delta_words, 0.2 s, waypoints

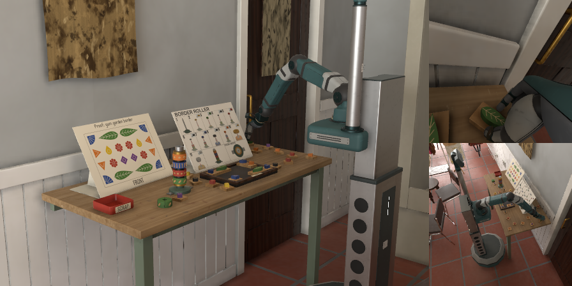R 174 644 2853, -34 94 -3, -11 -1 99, 20, tips 15 22 124, 15 70 125, 6 43 73. Base. Camera 674, 0 23 97, 100 0 0

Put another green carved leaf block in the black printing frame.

R down 2 tipaway 0 close 4t500502500i500498500m500500500 B500500500
